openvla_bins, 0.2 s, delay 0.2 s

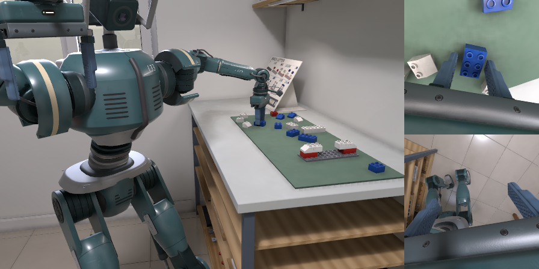R -232 -77 496, 4 95 31, -69 25 -68, 110. L 268 -64 1454, 3 95 30, -53 27 -81, 45. Base. Camera 1266, -4 -95 -31

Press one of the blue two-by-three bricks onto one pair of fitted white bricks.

128 128 128 128 128 128 255 128 128 128 128 128 128 104 128 128 128
